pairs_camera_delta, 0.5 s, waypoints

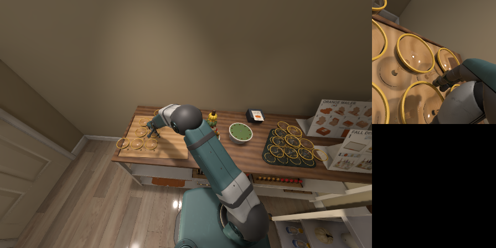R -234 58 920, 7 59 80, -70 -54 46, 96, tips 15 -9 124, 21 101 126, 4 103 126. Base. Camera 858, 0 -64 -77

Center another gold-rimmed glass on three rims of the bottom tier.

position x=+1 y=+1 z=+1 rotation rx=+0.0 ry=+0.3 rz=+0.6 grip=-10 thumb thumb_x=+0 thumb_y=+5 thumb_z=+1 index index_x=+0 index_y=-2 index_z=+0 middle middle_x=+0 middle_y=-4 middle_z=+0 | base forward=+0 left=+0 turn_left=-0.1
